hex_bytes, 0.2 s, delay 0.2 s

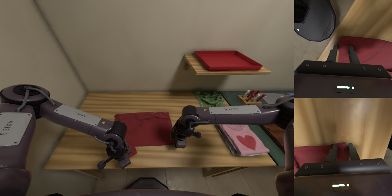R 174 631 236, -1 100 7, 0 7 -100, 32. L -127 631 147, -3 100 5, -53 -6 85, 31. Base. Head 0 45. Camera 645, 0 71 70, 100 0 0

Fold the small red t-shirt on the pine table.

8007F08048207F4800CC97FF8098037EE80E806CC2800800800800800
